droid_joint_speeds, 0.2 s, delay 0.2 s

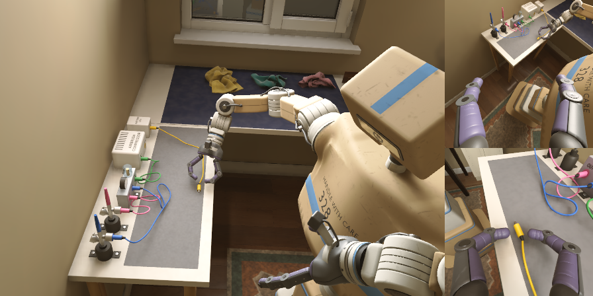R joints -22 66 19 74 -69 32 101, 305 -485 29, 47 64 -61, 80 -60 -1, 27, tips 0 -22 130, 0 22 131. L joints 109 41 -41 141 -78 26 -114, 268 87 388, 24 -66 -71, -85 -50 18, 126, tips 0 75 146, 0 -74 147. Torso joints 483. Base. Camera 523 423 945, -24 -74 -63, -96 26 6

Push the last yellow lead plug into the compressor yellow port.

[0.15, -0.07, -0.22, -0.13, 0.09, -0.02, -0.05, 0.80, 0.000, 0.018, 0.000, 0.000, -0.016, 0.000, 0.00, 0.00, 0.00, 0.00, 0.00, 0.00, 0.00, 0.00, 0.000, 0.000, 0.000, 0.000, 0.000, 0.000, 0.000, 0.000, 0.000, 0.00]
